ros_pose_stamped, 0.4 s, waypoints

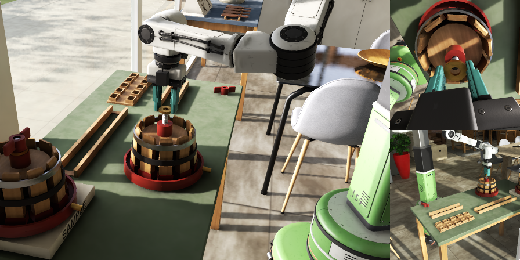R 742 59 205, 0 0 -100, 89 -46 0, 38. Base. Camera 896 1100 692, -20 -86 -47, -98 19 7
pose: {position: {x: 0.7420, y: 0.0588, z: 0.2048}, orientation: {x: 0.853, y: 0.522, z: 0.000, w: 0.001}}
gripper: {position: 0.0379}
base: {forward: 0.0000, left: 0.0000, turn_left: 0.000}

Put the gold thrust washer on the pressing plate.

pose: {position: {x: 0.7422, y: 0.0591, z: 0.1821}, orientation: {x: 0.853, y: 0.522, z: 0.000, w: 0.001}}
gripper: {position: 0.0000}
base: {forward: 0.0000, left: 0.0001, turn_left: 0.000}
